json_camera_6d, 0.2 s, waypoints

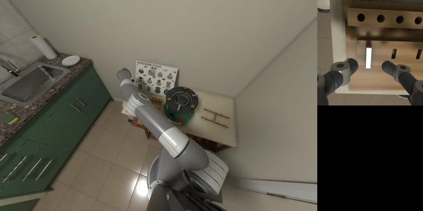R -241 -75 1025, 6 56 83, 96 18 -20, 40, tips 0 -33 175, 30 124 157, 0 30 178, -30 123 159. Base. Camera 1709, 0 -54 -84
{"arm": {"position": [-0.241, -0.075, 1.025], "rotation": [0.260, -0.810, 0.525, 0.964, 0.182, -0.196], "gripper": 0.040, "thumb": [0.000, -0.033, 0.175], "index": [0.030, 0.124, 0.157], "middle": [0.000, 0.030, 0.178], "ring": [-0.030, 0.123, 0.159]}, "base": [0.000, 0.000, 0.000]}

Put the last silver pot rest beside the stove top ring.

{"arm": {"position": [-0.241, -0.067, 1.038], "rotation": [0.260, -0.810, 0.525, 0.964, 0.182, -0.196], "gripper": 0.031, "thumb": [0.000, -0.029, 0.176], "index": [0.030, 0.125, 0.157], "middle": [0.000, 0.026, 0.178], "ring": [-0.030, 0.125, 0.156]}, "base": [0.000, 0.000, 0.000]}
